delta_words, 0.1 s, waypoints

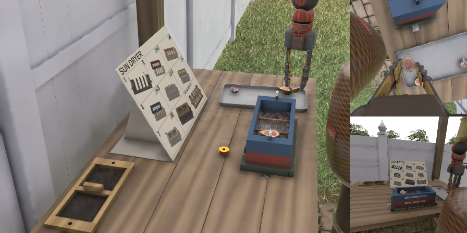R 389 575 1321, 0 100 0, -89 0 45, 36. Camera 672, -1 47 88, 100 2 0

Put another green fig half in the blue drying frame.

R left 43 up 63 near 74 cw 37 close 2
